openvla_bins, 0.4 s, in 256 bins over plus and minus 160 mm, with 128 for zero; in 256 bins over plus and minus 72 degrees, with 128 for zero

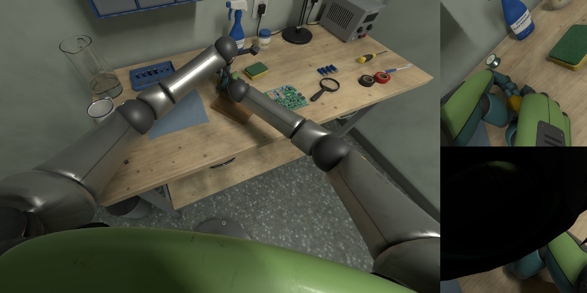R 7 -280 754, -59 -7 81, 61 -69 39, 22, tips 13 23 123, 16 75 125, 6 45 63, -10 43 56, -22 42 51. L 16 -294 733, 3 47 88, 20 86 -46, 24, tips 1 -31 123, 25 -66 125, 6 -74 124, -10 -42 56, -22 -42 51. Camera 534, 0 -50 -87

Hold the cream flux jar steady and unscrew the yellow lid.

128 128 128 128 128 128 20 128 128 128 128 128 128 128 128 128 128 128 128 128 128 128 128 125 121 128 128 128 23 127 129 129 128 128 128 128 128 128 128 128 128 128 128 128
